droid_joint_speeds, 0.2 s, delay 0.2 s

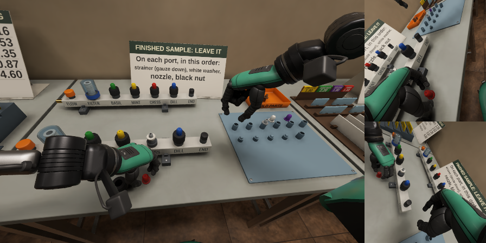R joints 69 104 -42 138 107 -61 4, 368 -259 171, 0 0 -100, 82 57 0, 13, tips 15 27 124, 15 66 126, 7 43 74, -10 40 66, -22 39 59. L joints 120 42 -121 136 59 -39 52, 346 -5 17, -2 -1 -100, -54 84 0, 31, tips 15 -24 124, 24 -70 125, 6 -70 125, -10 -41 66, -21 -39 60. Torso joints 219. Base. Head -19 36. Camera 150 -28 406, 67 -26 -69, -32 -95 5

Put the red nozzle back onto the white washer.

[0.00, 0.00, 0.00, -0.01, 0.00, 0.00, 0.00, 0.86, 0.000, 0.000, 0.000, 0.000, 0.000, 0.000, 0.000, 0.000, 0.000, 0.000, 0.000, 0.000, 0.000, 0.000, 0.000, 0.00, 0.00, 0.00, -0.01, 0.00, 0.00, 0.00, 0.68, -0.001, -0.009, 0.000, 0.000, 0.011, 0.000, 0.000, 0.009, 0.000, 0.000, 0.000, 0.000, 0.000, 0.000, 0.000, 0.000, 0.000, 0.000, 0.00, 0.00, 0.00]
